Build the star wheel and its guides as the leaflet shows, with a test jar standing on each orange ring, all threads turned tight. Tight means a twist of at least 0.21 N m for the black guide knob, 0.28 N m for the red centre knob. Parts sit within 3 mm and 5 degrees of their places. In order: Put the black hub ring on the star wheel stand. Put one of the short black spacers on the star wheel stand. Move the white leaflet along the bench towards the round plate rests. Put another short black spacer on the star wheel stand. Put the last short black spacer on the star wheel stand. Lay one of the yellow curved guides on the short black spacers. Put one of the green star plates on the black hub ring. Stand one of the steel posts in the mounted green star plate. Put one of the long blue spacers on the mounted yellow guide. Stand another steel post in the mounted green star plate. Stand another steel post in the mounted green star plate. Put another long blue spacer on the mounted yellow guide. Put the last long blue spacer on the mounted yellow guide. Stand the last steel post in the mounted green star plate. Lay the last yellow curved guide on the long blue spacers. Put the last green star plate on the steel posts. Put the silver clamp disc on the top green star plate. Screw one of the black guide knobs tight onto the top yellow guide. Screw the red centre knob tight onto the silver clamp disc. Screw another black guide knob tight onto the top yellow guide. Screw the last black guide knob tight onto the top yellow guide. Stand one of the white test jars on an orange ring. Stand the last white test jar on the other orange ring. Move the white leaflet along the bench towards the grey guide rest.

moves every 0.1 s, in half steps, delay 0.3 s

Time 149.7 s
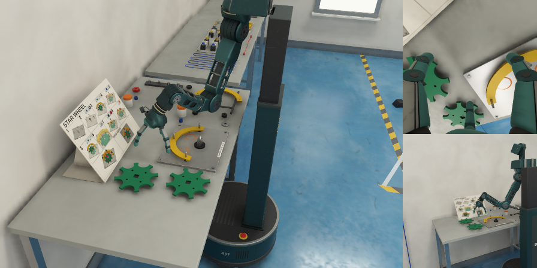C534 R461740594495600499596505528148t500416653i572542652m428542653e520715642

R462484398501480496500
R462486395501480496500
R468494404499480497500
R472504419498482499500
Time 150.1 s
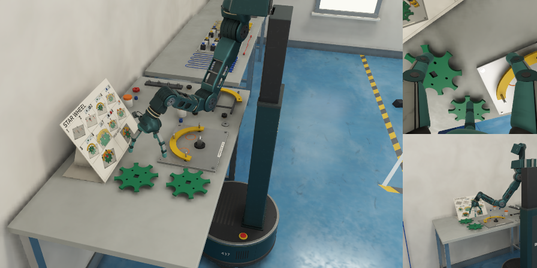C534 R456738579497600500593502537148t500416653i572542652m428542653e513708632

R483520446498488499500
R491530470
R495524489499498502500
hold
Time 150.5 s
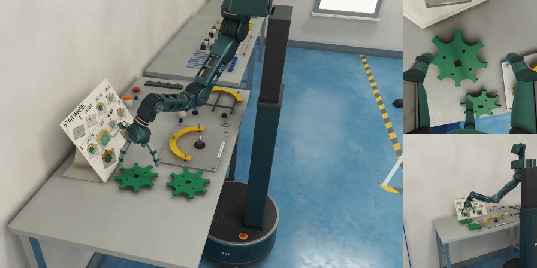C534 R449737559500600501587499550148t500416653i572542652m428542653e504693618

hold
R502500501
R502504501
R500524500
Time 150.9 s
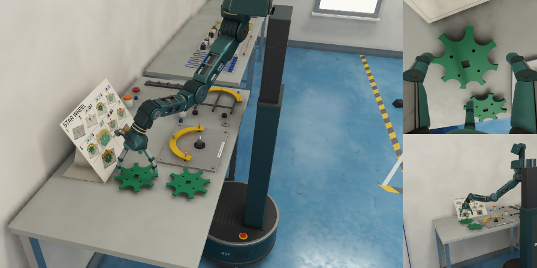C534 R447741555500600501585499552148t500416653i572542652m428542653e503690616

R500546500
R500554500
R500552500
R498544499
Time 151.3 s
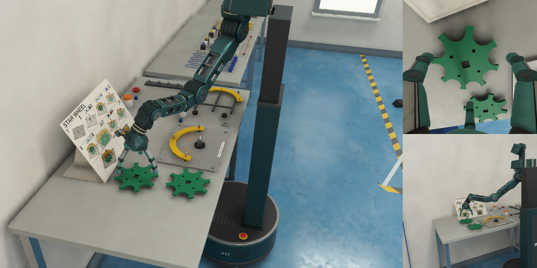C534 R447743555500600500585500552148t500416653i572542652m428542653e503690616

R498534499
R500518500
hold
hold
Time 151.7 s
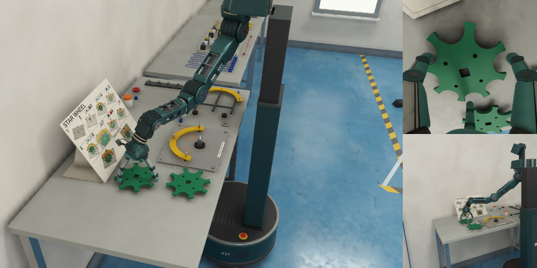C534 R447754555500600501585499552148t500416653i572542652m428542653e503690616

Rt500503500i497499500m502499500
Rt500505500i496497500m504498500
Ri496498500
Rt500504500i496498500m503498500
Rt500503500i496498500m503498500
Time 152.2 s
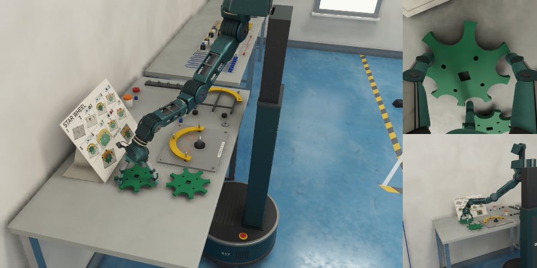C534 R447756555500600500585500552145t500419653i570540653m430541653e503690616

Rt500503500i496498500m503498500
Rt500503500i496498500m503498500
Rt500503500i496498500m503498500
Rt500503500i496498500
Rt500503500i496498500m503498500
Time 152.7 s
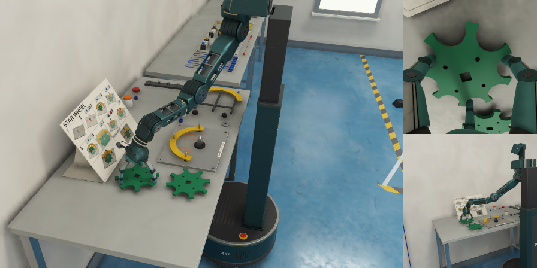C534 R447756555500600500585500552135t500423653i565537653m434538653e503690616

Rt500498500i501500500
Rm503498499
hold
Rm503498500
R500500500m504497500
Rm505497500
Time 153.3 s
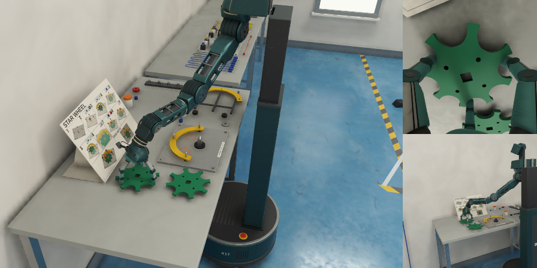C534 R447756555500600500585500552128t500424653i562536653m439535653e503690616

hold
Rt500510501i491495501m508495501
Rt500527502i471483501m527484499
Rt500541499i454473494m544474491
Rt500545497i452472490m549472487
Rt500546497i455474490m547472487
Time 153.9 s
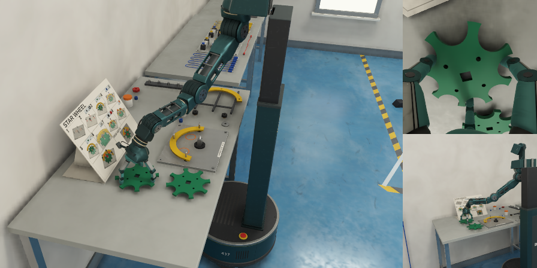C534 R447756555500600500585500552124t500424653i561535653m444532652e503690616

Rt500546498i457475491m544473488
Ri458475491m544473487
Rt500547498i458475491m543473487
R500498500i459474491m543472487
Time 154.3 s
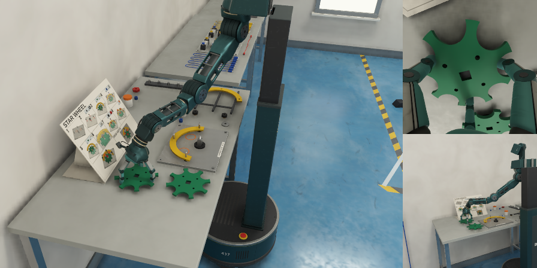C534 R447756555500600500585500552115t500424652i554531654m449530653e503689616

R500482500i459474491m543472487
R500468500i459474491m542471487
R500466500i459473491m542471487
R502478501i460473491m542471487
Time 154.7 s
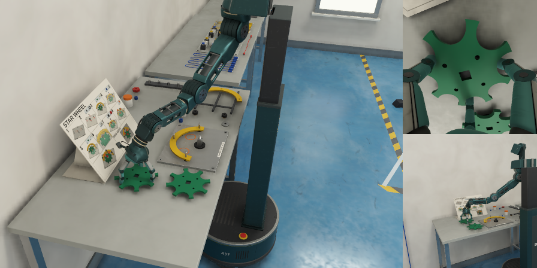C534 R447756555500600500585500552115t500424652i554531654m449530653e503689616

R500488500i460473491m541470487
Ri460472491m541470487
Ri460472491m541469487
Ri461472491m541469487
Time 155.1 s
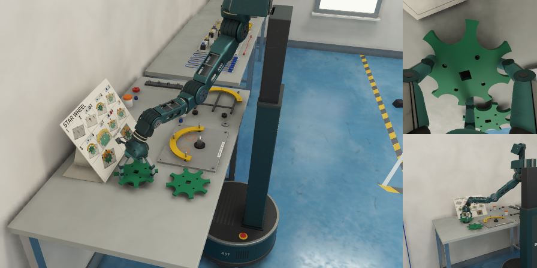C534 R447750555500600500585500552115t500424652i554531654m449530653e503690616

Ri461472491m540468487
R501490503i461472491m540468487e501494503
R499476502i462472491m540468487e501480503
R500462500i462472491m540468487e501468503
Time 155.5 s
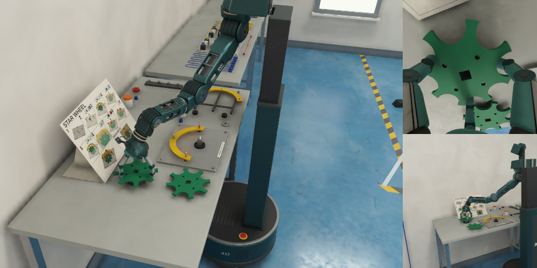C534 R447750555500600500585500552115t500424652i554531654m449530653e503690616

R500450500i462472491m539468487e502462501
R502450501t500548498i463472492m539467488e502462501
R500458500i463472492m539467488e502460501
R502462501i464471492m539467488e500460500
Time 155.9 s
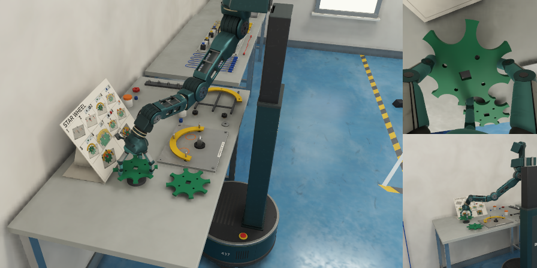C534 R447744555500600500585500552115t500424652i553531654m449530653e503687616

R500460500i464471492m539467487e500460500
R500460500i464471492m538467487e500462500
R500462500i465471492m538466487e500462500
R500462500i465471492m538466487e501462503
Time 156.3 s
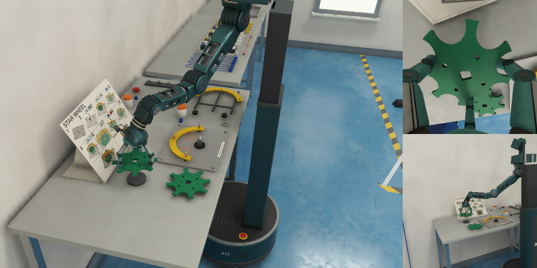C534 R447735555500600500585500552115t500424652i554531654m449530653e503678616

R500460500i466471493m538466488e501462503
R500464500i466471493m537466488e501462503
R500474500i466471493m537466488e501462503
R502488501i467471493m537465488e501476503
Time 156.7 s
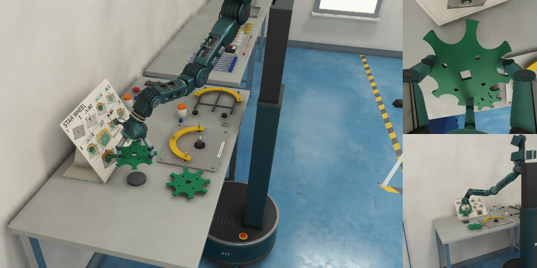C534 R447727555500600500585500552115t500424652i554531654m449530653e503670616

Ri467471493m537465488
Ri468471493m537465488
Ri468471493m536465487
Ri468471493m536465487
